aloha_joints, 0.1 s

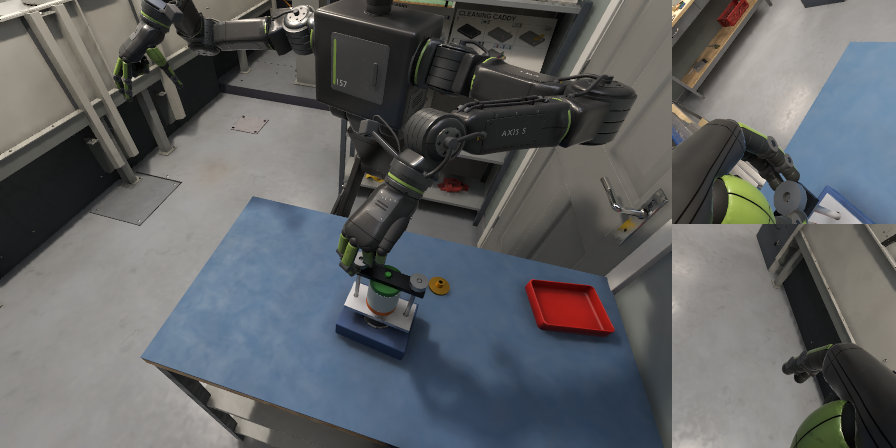R joints 63 68 -29 118 62 -108 53, 438 -376 270, -1 0 -100, 92 -39 -1, 96, tips 15 -12 123, 24 105 124, 6 106 125, -10 40 66, -21 39 60. L joints 111 63 -105 104 81 -59 33, 531 283 204, 0 0 -100, -98 21 0, 23, tips 15 -28 124, 24 -65 126, 6 -67 125, -10 -40 58, -21 -40 52. Torso joints 457. Base. Camera 828 423 639, -57 -37 -74, -57 82 2
[1.932, 1.099, -1.824, 1.811, 1.415, -1.036, 0.573, 0.24, 0.015, -0.028, 0.124, 0.024, -0.065, 0.126, 0.006, -0.067, 0.125, -0.010, -0.040, 0.058, -0.021, -0.040, 0.052, 1.099, 1.186, -0.506, 2.063, 1.088, -1.888, 0.932, 1.00, 0.015, -0.012, 0.123, 0.024, 0.105, 0.124, 0.006, 0.106, 0.125, -0.010, 0.040, 0.066, -0.021, 0.039, 0.060, 0.457, 0.000, 0.000, 0.000]

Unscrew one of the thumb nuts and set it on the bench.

[1.959, 1.022, -1.857, 1.872, 1.203, -1.240, 1.112, 0.09, 0.015, -0.032, 0.123, 0.023, -0.062, 0.125, 0.006, -0.064, 0.124, -0.011, -0.042, 0.058, -0.021, -0.041, 0.051, 1.101, 1.185, -0.506, 2.064, 1.088, -1.890, 0.933, 1.00, 0.015, -0.012, 0.123, 0.023, 0.106, 0.124, 0.006, 0.106, 0.125, -0.010, 0.040, 0.066, -0.021, 0.038, 0.060, 0.457, 0.000, 0.000, 0.000]
